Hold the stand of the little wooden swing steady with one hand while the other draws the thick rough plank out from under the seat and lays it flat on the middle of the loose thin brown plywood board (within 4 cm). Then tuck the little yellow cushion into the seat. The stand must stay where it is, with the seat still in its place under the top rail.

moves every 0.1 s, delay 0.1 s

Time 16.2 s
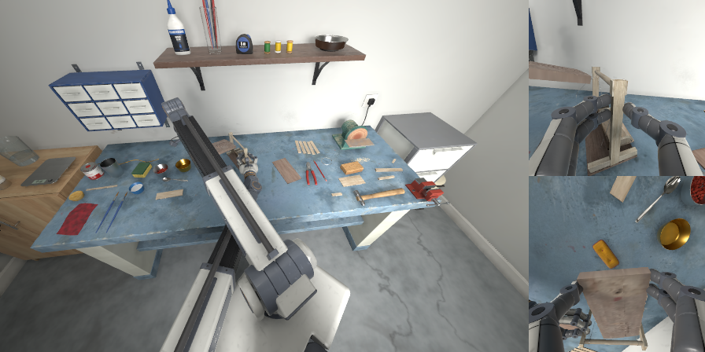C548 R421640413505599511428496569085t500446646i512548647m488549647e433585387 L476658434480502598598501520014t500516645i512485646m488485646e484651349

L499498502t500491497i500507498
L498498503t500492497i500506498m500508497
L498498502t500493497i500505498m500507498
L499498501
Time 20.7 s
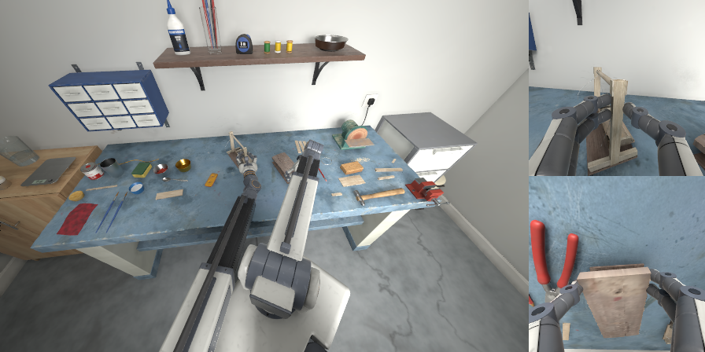C548 R542677412484595526410497457085t500446646i512548647m488549647e544618373 L475658435480502598598501520014t500516645i512485646m488486646e484651351

R500511498
R500508499
R500505499t500521499i500483500m500483499 Lt500496499i500503499m500504499
Rt500507500i500494500m500494500 Lt500499500i500501500m500501500
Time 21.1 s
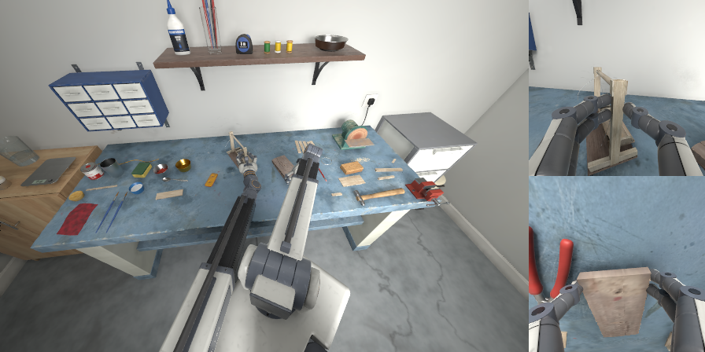C548 R542682412484595526410497457085t500446646i512548647m488549647e544622373 L475658435480502598598501520014t500517645i512485646m488486646e484651351

Rt500499500i500501500m500501500 Lt500501500i500499500m500499500
Rt500498500i500502500m500502500 Lt500502500i500498500m500498500
R499498499500500500500t500498500i500503500m500503500 Lt500503500i500496500m500497500
Rt500497500i500504500m500504500 Lt500504500i500495500m500495500
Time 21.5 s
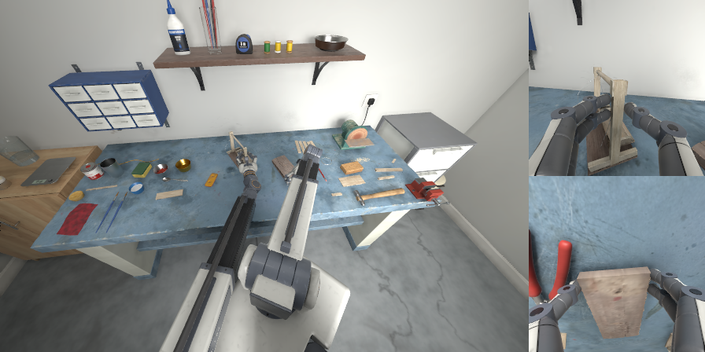C548 R542682412484595526410497457090t500443646i512550647m488551647e544622373 L475658435480502598598501520019t500519645i512483646m488483646e484651351

Rt500493500i500509500m500508500 Lt500507500i500492500m500491500
Rt500496500 Lt500506500i500493500
Rt500499500i500505500 Lt500505500
hold
